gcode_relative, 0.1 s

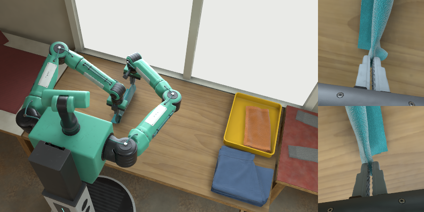R 678 -33 106, -1 8 -100, 1 100 8, 5. L 429 -34 109, 0 9 -100, -1 -100 -9, 4. Base. Camera -609 -608 1780, 56 17 -81, 33 -94 3

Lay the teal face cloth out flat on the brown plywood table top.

T1 G91 G1 X0.3 Y-10.1 Z-8.4 A0.2 B0.0 C0.0 S6.7
T2 G91 G1 X0.0 Y-9.9 Z-8.0 A0.5 B0.0 C0.0 S6.4
